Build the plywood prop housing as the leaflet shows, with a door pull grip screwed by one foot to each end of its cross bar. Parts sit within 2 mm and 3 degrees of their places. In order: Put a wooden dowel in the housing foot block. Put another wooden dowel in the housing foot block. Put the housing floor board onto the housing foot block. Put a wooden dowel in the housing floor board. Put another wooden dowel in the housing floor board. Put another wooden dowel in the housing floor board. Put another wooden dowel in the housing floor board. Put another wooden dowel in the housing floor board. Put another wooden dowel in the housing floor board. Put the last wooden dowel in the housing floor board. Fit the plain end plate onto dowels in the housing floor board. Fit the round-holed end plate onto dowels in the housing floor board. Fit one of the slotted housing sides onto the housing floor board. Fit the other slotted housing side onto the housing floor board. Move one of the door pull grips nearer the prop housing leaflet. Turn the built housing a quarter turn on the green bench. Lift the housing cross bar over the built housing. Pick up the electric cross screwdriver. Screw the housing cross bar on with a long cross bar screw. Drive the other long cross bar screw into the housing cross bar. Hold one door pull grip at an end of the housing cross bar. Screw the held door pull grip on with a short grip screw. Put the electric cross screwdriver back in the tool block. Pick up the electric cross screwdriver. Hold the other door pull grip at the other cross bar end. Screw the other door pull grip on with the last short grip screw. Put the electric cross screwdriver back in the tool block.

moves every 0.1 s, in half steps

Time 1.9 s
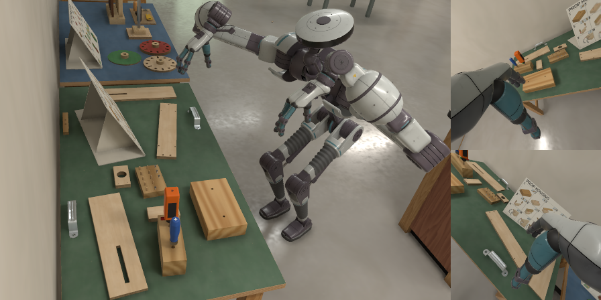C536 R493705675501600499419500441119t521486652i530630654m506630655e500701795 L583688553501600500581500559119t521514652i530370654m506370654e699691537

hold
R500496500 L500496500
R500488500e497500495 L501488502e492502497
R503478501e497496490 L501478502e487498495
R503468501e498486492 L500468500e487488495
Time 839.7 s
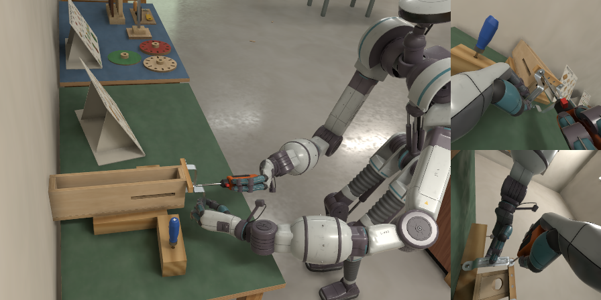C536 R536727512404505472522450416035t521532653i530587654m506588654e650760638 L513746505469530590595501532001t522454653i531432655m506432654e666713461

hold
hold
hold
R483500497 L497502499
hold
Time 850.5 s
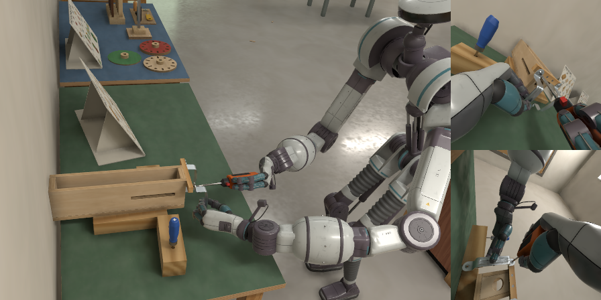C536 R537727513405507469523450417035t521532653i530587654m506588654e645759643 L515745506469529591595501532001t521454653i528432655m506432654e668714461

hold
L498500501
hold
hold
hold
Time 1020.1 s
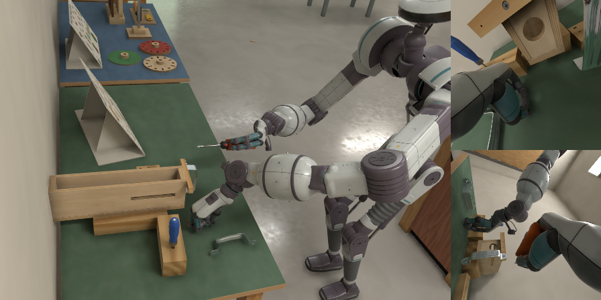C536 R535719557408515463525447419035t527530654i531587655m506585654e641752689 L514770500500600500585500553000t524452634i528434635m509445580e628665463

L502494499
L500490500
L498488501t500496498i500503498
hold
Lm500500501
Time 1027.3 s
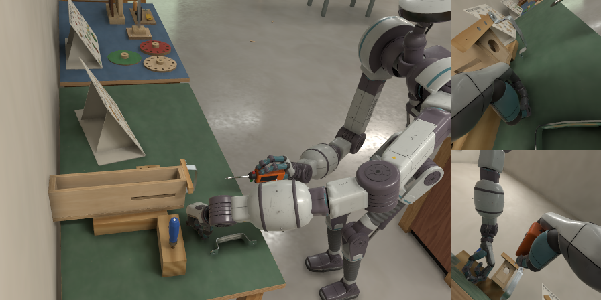C536 R563738537411508456502402479035t526530654i530587655m505585654e684765655 L510770493500600501562501422000t525452633i528435636m509445580e629677467

R533596475479502493500e512500479
R518590478488500494500e499500480
R500574482496500497500e485500483
R488554488
R486540494
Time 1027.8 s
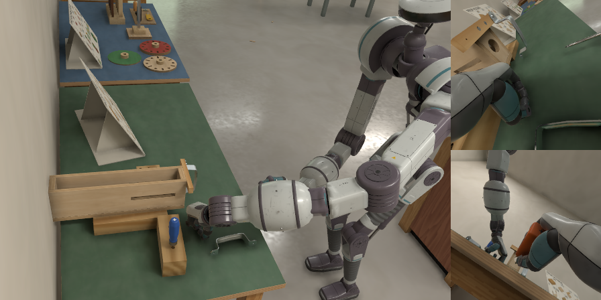C536 R565758533411506456500401487035t526530654i530587655m505585654e683765651 L510770493500600501562501422000t525452633i528435635m509445580e629677467

R487522495
R490516498
R493510499
hold
hold
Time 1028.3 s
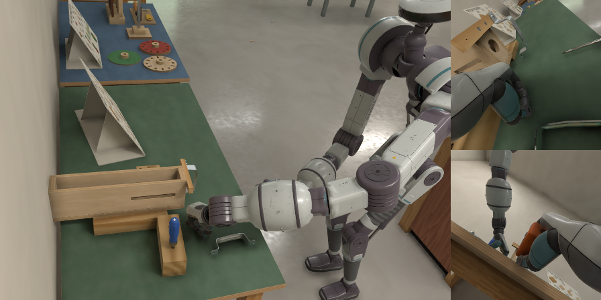C536 R563761532411506456500401486035t526531654i530588655m505586654e680765649 L510770493500600501562501422000t525452633i528435636m509445580e629677467

hold
R497504499
R495506498
R495504498
hold
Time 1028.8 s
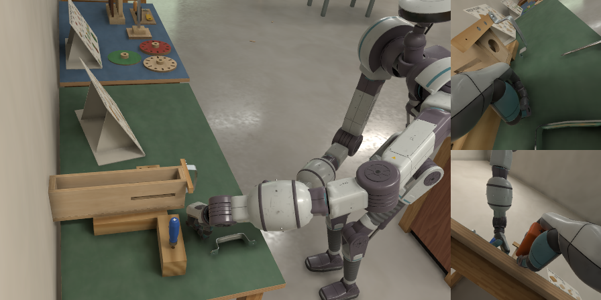C536 R563762532411506456500401486035t526530654i530587655m505585654e679765649 L510770493500600501562501422000t525452633i528435636m509445580e629677467

hold
hold
hold
R500502500 Li501505497m500499499
R500504500
R500506500
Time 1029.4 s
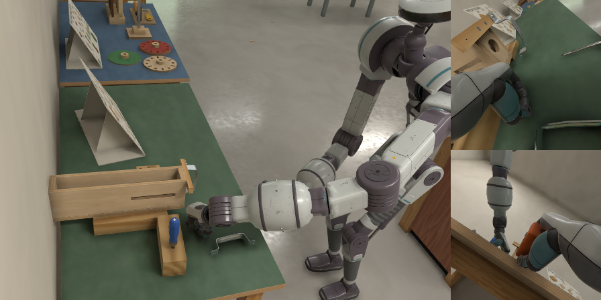C536 R563762532411507456500401486035t526530654i530587655m505585654e679765649 L510770493500600501562501422000t525452633i528435635m509444579e629677467

R500506500
hold
R500504500
R501506502
R501508502
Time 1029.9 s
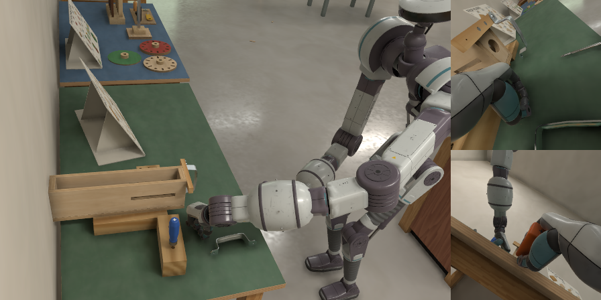C536 R563763532411506456500401486035t526531654i530588655m505586654e679765649 L510770493500600501562501422000t525452633i528435635m509444579e629677467

R500510500
R500498500
hold
hold
hold
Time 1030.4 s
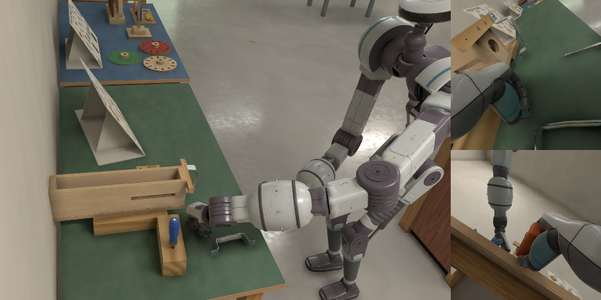C536 R563763532411506456500401486035t525531654i530588655m505586654e679765649 L510770493500600501562501422000t525452633i528435635m509444579e629677467

hold
hold
R503486501
R505470502
R508460503
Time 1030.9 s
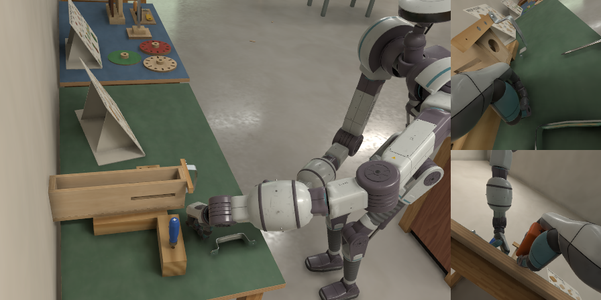C536 R563761532411507456500401486035t525531654i530588655m505586654e680765649 L510770493500600501562501422000t525452633i528435635m509444579e629677467

R509462505
R508476503t502528491i500482495m500493498
hold
hold
hold
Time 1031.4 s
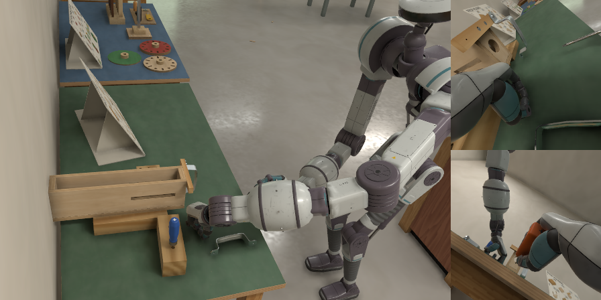C536 R564755533411507456499401486035t526530654i530587655m505586654e683765650 L510770493500600501562501422000t525452633i528435635m509444579e629677467

hold
R497494499507498501500
R496488500515494504500
R494482501524492508500
R493480499529490510500
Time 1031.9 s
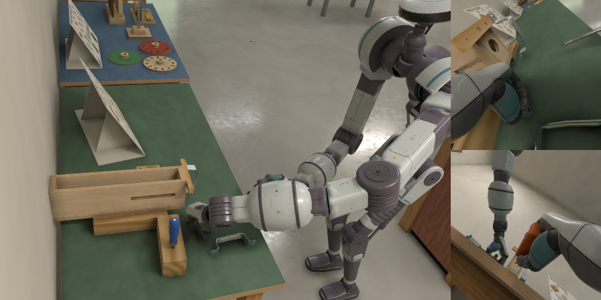C536 R564754532412508454503403477035t526530654i530587655m505586654e680765654 L510770493500600501562501422000t525452633i528435635m509444579e629677467

R492478497532488511500
R490476498532486511500
R490478498533486513500
R490480498535486512500
R488482497535486512500
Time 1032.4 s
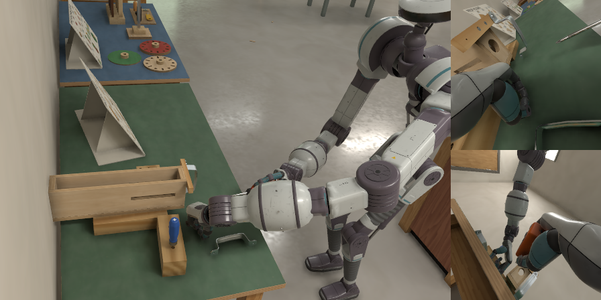C536 R562749531415512448516413453035t526531654i530587655m505586654e667763667 L510770493500600501562501422000t525452633i528435635m509444579e629677467

R488484497534486510500
R488486497534486510500
R489488496534486510500
R488490494532486511500
R487492495532486511500
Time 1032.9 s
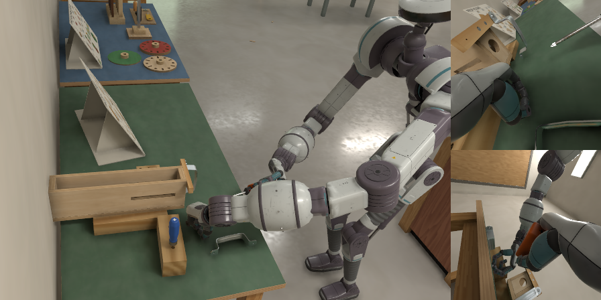C536 R559746529420521443532436431035t526531654i530587655m505586654e646756680 L510770493500600501562501422000t525452633i528435635m509444579e629677467

R487494495535486512500
R488496497535486512500
R489498496534486510500
R488500494534486510500
R488502494534486510500
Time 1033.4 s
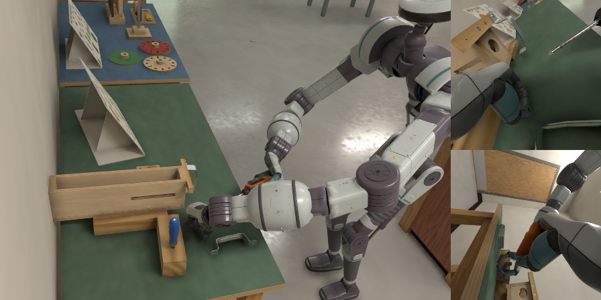C536 R556746528424529442547463420035t526531654i530588655m505586654e619740689 L510770493500600501562501422000t525452633i528435635m509444579e629677467

R489506496536486510500
R489508496536486510500
R489508496534486510500
R491508495530486508500e413404491
R491510495528490507500e426414485
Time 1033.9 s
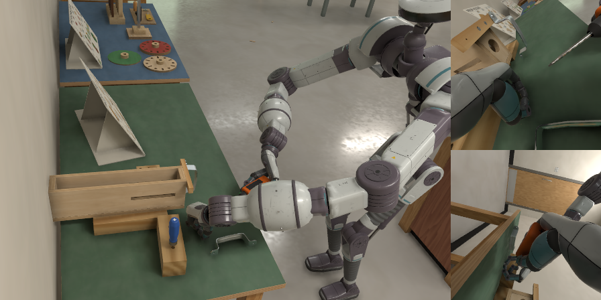C536 R554749527426536443558490419035t526531654i530588655m505586654e595717690 L510770493500600501562501422000t525452633i528435635m509444579e629677467

R486514489519494502500e448440479
R476516483
R472518478
R471516476
R474518477
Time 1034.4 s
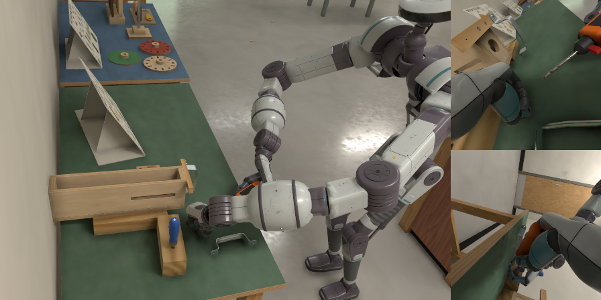C536 R548754523428541445561500421035t526531654i530588655m505586654e587709684 L510770493500600501562501422000t525452633i528435635m509444579e629677467

R474516479
R481514484
R486510489
R490504494
R496502495
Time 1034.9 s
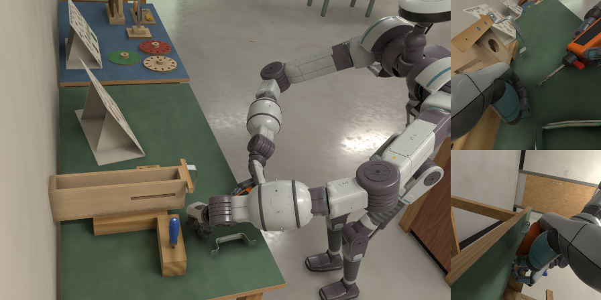C536 R543758519428541444561500421035t526531654i530588655m505586654e585708678 L510770493500600501562501422000t525452633i528435635m509444579e629677467

hold
hold
hold
R497502495
R493504490
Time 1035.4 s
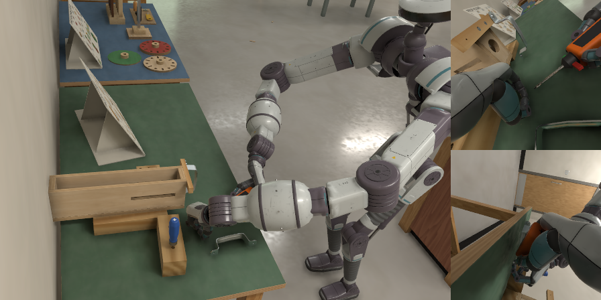C536 R543758518428541444561500421035t526531654i530588655m505586654e584708678 L510770493500600501562501422000t525452633i528435635m509444579e629677467

R491506486
R491508486
R494508487
R495506489
R496502491
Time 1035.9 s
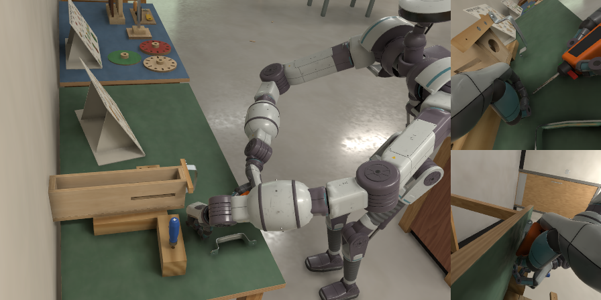C536 R541760515428541444561500421035t526531654i530588655m505586654e583708674 L510770493500600501562501422000t525452633i528435635m509444579e629677467

R496502495
hold
hold
hold
Lt501494498i501507496m500501501
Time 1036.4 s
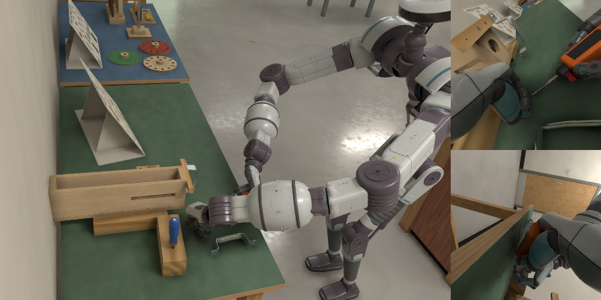C536 R540760514428541444561500421035t526531654i530588655m505586654e583708673 L510770493500600501562501422000t525452633i528435635m509444579e629677467

Lt502491496i502509494
Li502510494
Lt501491496m500500499
Li499510493
hold
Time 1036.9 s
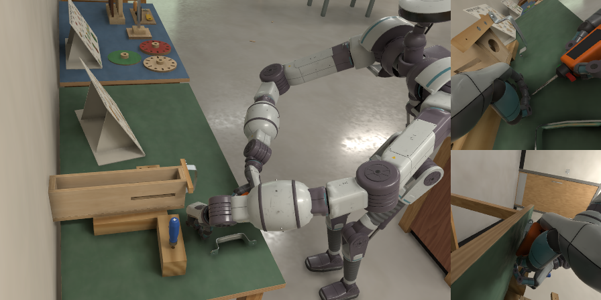C536 R540760514428541444561500421035t526531654i530588655m505586654e583708673 L510770493500600501562501422000t526452634i530435636m509445579e629677467

hold
R499500498 L500502500
hold
R496500497
hold
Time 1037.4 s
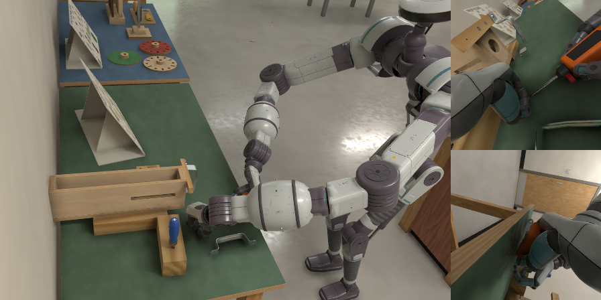C536 R540761514428541444561500421035t526531654i530588655m505586654e583708672 L510770493500600501562501422000t524452633i528435636m509445578e629677467

R496498497
R496500497
R496500497
R496500497
R496500495
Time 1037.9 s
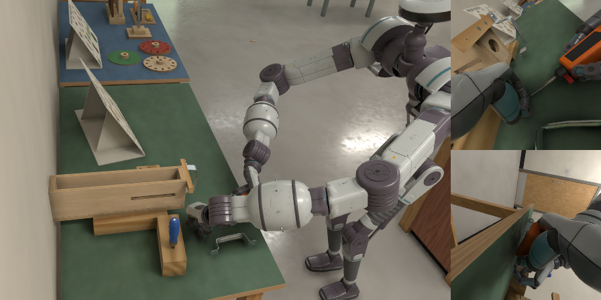C536 R539761513428541444561500421035t526531654i530588655m505586654e583707672 L510770493500600501562501422000t524452634i528435636m509445578e629677467

R494500496
R494500496
R493502495
R500500500 L500500500
hold
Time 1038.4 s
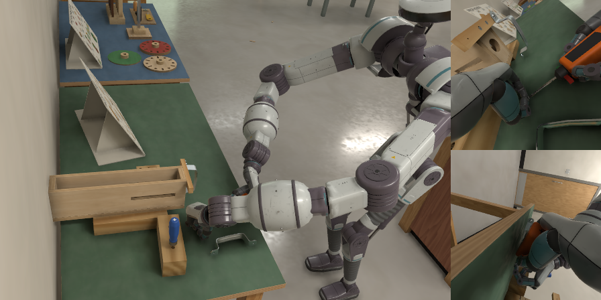C536 R539761513428541444561500421035t526531654i530588655m505586654e583707671 L510770493500600501562501422000t524452634i528435636m509445578e628678467

hold
R500498500
hold
hold
Lt501495498i501506497
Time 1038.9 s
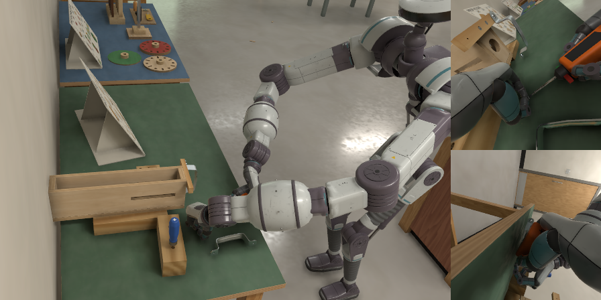C536 R539761513428541444561500421035t526531654i530588655m505586654e583707671 L510770493500600501562501422000t524452634i528435636m509445578e628677467

Lt500499500i500501500
Lt500501500i500499500
hold
Lt500502500i500498500
L500498500t500503500i499496500m500501503
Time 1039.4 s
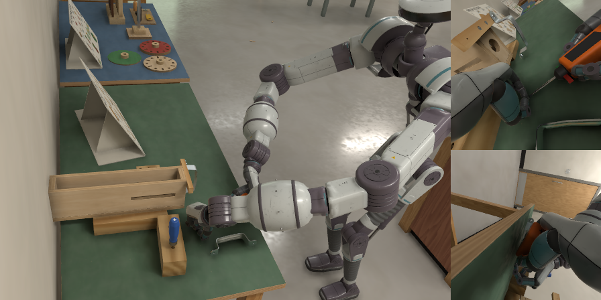C536 R539761513428541444561500421035t526531654i530588655m505586654e583707671 L510770493500600501562501422000t524453634i528433636m509445579e628678467

Lt500506500i499491500m500501505
Lt500506500i499491500m500501508
L500500500t500504500i499494500m500501509
Li500498500m500500508
Lm500500506
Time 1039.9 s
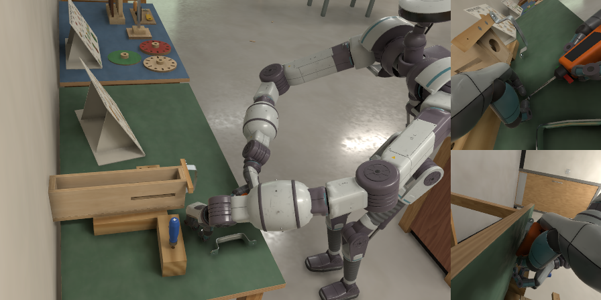C536 R539761513428541444561500421035t526531654i530588655m505586654e583707671 L510770493500600501562501422004t524459634i527424636m509446590e629677467

hold
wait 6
R504498503
hold
R504496505
R504494505
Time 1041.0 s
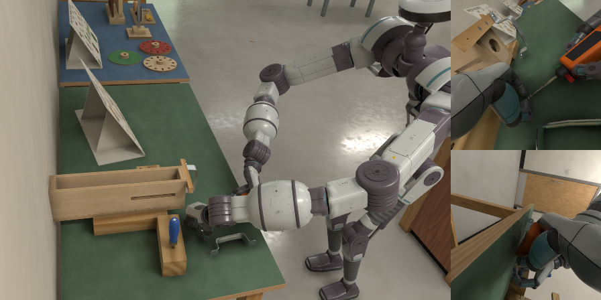C536 R540761514428541444561500421035t526531654i530588655m505586654e583707672 L510770493500600501562501422004t524459634i527424636m509446592e629677467

R506496504
R506496504
Rt500528492
R504496503
hold
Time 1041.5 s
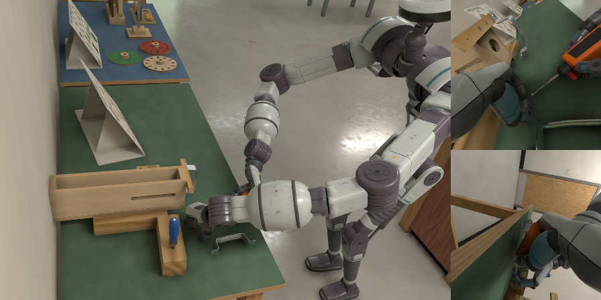C536 R541760514428541444561500421035t526531654i530588655m505586654e583708673 L510770493500600501562501422004t524459634i527424636m509446592e629677467

R501498502
hold
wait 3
L500502500t500498500i500502500
Lt500494500i500505500
Li500505500
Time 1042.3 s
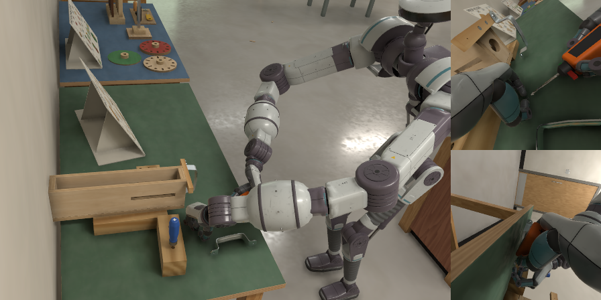C536 R541760515428541444561500421035t526531654i530588655m505586654e583708673 L510770493500600501562501422000t524456634i527427635m509446592e628678467

Li500505500
Lt500497500i500505500
Lt500497499i500505500
Lt500496499i500504500
Lt500499499i500501499
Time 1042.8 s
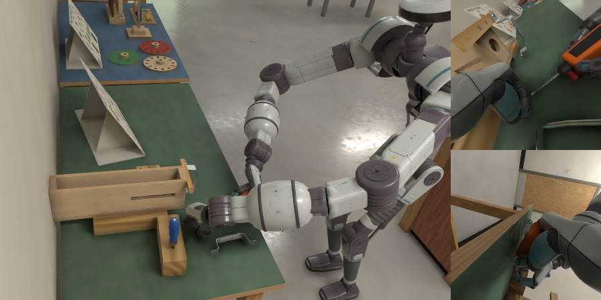C536 R541760515428541444561500421035t526531654i530588655m505586654e583708673 L510770493500600501562501422000t524452633i528433636m509446592e628678467

Lt501497498i501503498m500500499
Lt501494496i501506496m500500496
Lt502492496i502508496
Lm500500496
Lm500500496
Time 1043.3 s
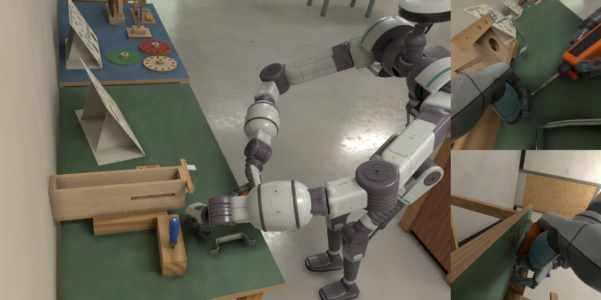C536 R541760514428541444561500421035t526531654i530588655m505586654e583708673 L510770493500600501562501422000t525452633i529434635m509446588e628678467

Lt501491495m500500496
Lm500500496
Lm500500496
R499502498
R498504496 Lm500500496
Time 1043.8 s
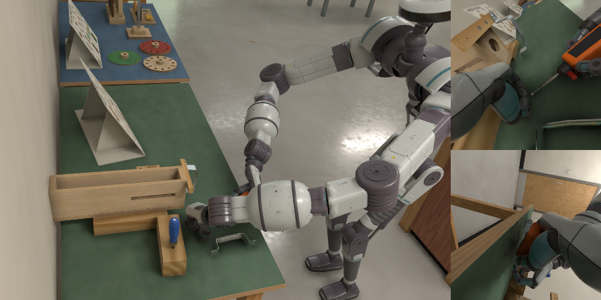C536 R540760514428541444561500421035t526531654i530588655m505586654e583708673 L510770493500600501562501422000t525452633i529434635m509446582e628678467

R497504495
R496500495
R496498497 Lm500498499
R496498497
R498500496
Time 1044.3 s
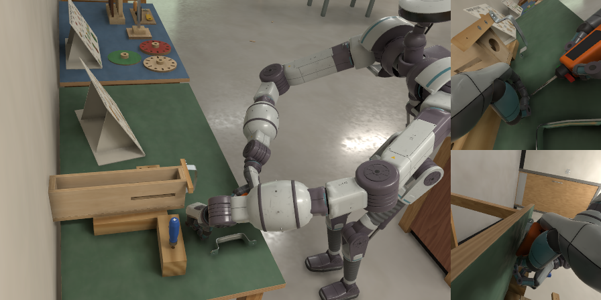C536 R539761513428541444561500421035t526531654i530588655m505586654e583707672 L510770493500600501562501422000t525452633i529434635m509444579e628678467

R496500497
R496500497
R494500496
R493500495
R493502495
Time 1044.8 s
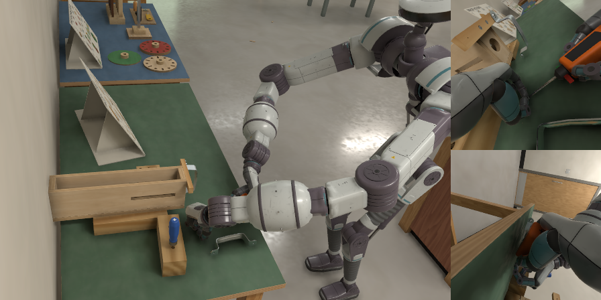C536 R539761513428541444561500421035t526531654i530588655m505586654e582707671 L510770492500600501562501422000t524451633i529434635m509444579e628678467

R493502495
R493502495 Lt502493497i500506497
Lt502496498i500504498m500501501
Li500504498m500501502
Lt503497499i500503499m500501504
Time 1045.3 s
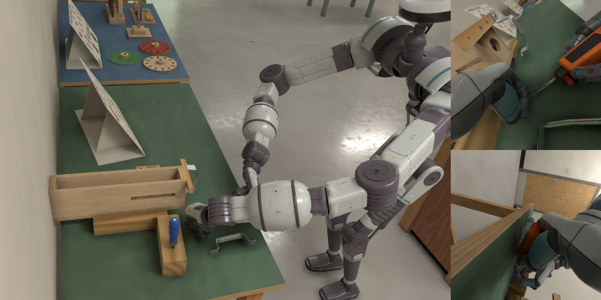C536 R539761512428540444561500421035t526531654i530588655m505586654e582707670 L510770492500600501562501422000t523451633i528434635m509445580e628678467

hold
R493500499502500499500 L504502503
Lt503495498i501505497m500500501
R496500502
R499500503 Lt503494497i501506496
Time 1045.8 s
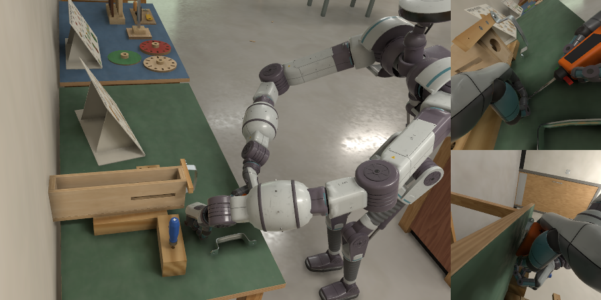C536 R538761512428541444561500421035t526531654i530588655m505586654e582706670 L510770492500600501562501422000t523451633i528434636m509445583e628678467

R502498504
Lt503493497i501507496m500500498
hold
Lt503492496i502508496m500499497
hold
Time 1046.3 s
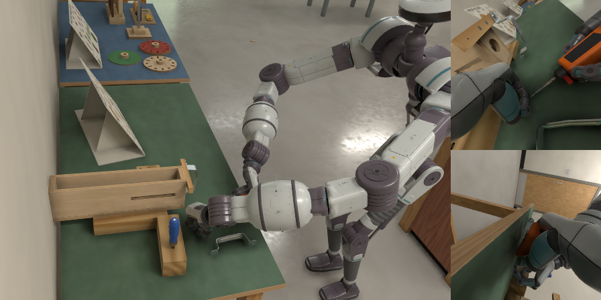C536 R539761513428541444561500421035t526531654i530588655m505586654e582707671 L510770493500600501562501422000t524451633i528434635m509445581e628678467

hold
R501500502
Lt502494498i501506497m500500499
Lt501498499i500502499
R500498500 Lt500501500i499500500m500500501
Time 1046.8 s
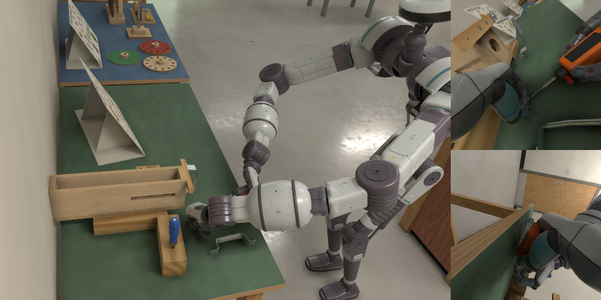C536 R539761513428541444561500421035t526531654i530588655m505586654e582707671 L510770493500600501562501422000t524451633i529434636m509444579e628678467

L501500502i500499500m500500501
Lt500502500i500498500
hold
Lt500504500i499496500
Lt500507500i499493500m500501503
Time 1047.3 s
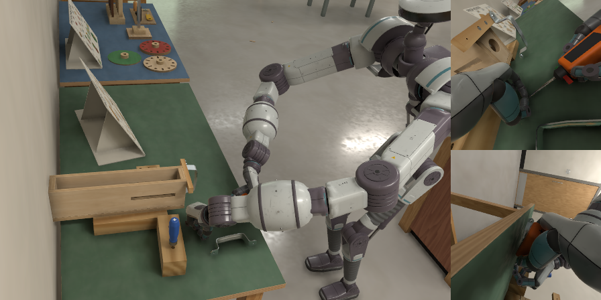C536 R539761513428541444561500421035t526531654i530588655m505586654e582707671 L510770493500600501562501422000t524454633i528431636m509444580e629678467

Li498493500m500501507
Lm500501509
Lt500501500m500500507
Lm500500506
hold
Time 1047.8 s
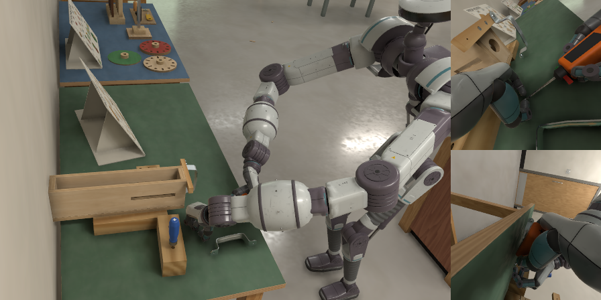C536 R539761513428541444561500421035t526531654i530588655m505586654e582707671 L510770493500600501562501422003t524459633i527425636m509446591e629678467

hold
hold
hold
hold
hold
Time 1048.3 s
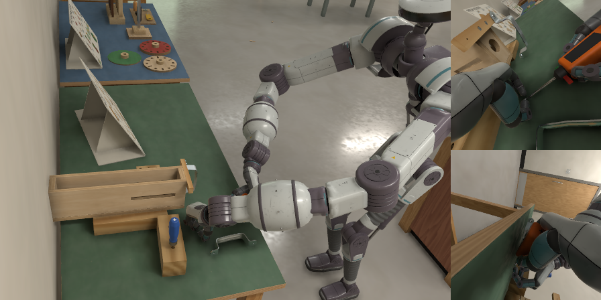C536 R539761513428541444561500421035t526531654i530588655m505586654e582707671 L510770493500600501562501422003t524459633i527425636m509446592e629678467

R504498503
R504496505
R504496505
R504496503
R506496504
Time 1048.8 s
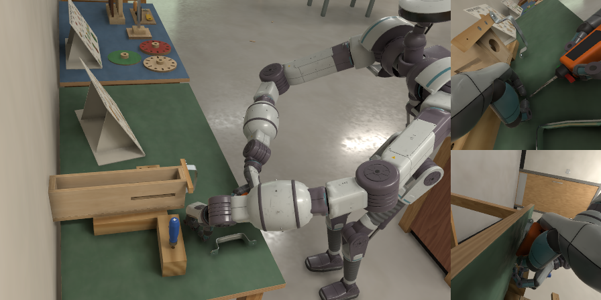C536 R540760513428541444561500421035t526531654i530588655m505586654e583707672 L510770493500600501562501422003t524459633i527425636m509446592e629678467

R506496504
R504496505
R504496503
hold
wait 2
L499500498
